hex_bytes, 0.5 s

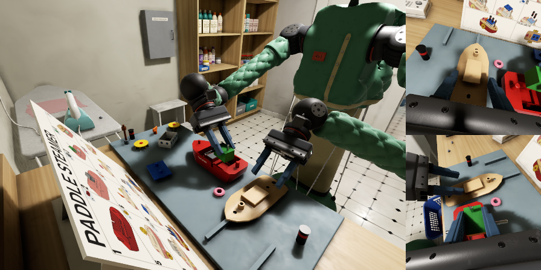R 64 303 472, 43 66 -62, -82 0 -57, 33. L 165 335 393, -60 60 -53, -66 0 75, 59. Camera 1300, 0 48 88, 100 -1 0

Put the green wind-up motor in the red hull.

7737788418C0801754C168007FE80080080080076C
